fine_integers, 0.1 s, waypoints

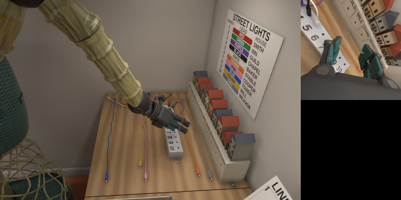R 826 -316 122, 75 -3 -66, 34 -84 42, 60. Base. Camera 483 -939 718, 27 79 -55, 95 -32 1
82639,-31609,12160,25542,7281,11379,5957,0,0,0

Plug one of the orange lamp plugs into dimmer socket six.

83320,-35024,12025,25980,10426,8320,5958,-5,5,-2
